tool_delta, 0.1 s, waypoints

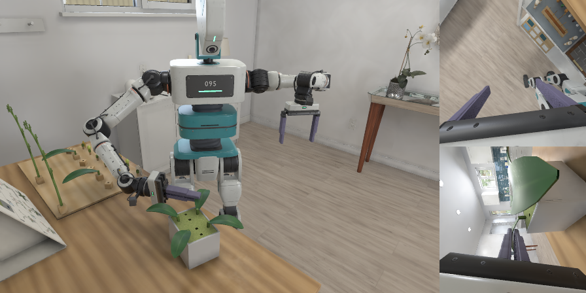R -66 574 797, 97 4 -23, 0 98 20, 6. L 343 495 1119, 0 100 0, -99 0 -16, 128. Base. Camera 713, 1 43 90, 100 -2 0

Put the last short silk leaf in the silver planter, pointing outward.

R500500500500500500511 L499499500 B500500500
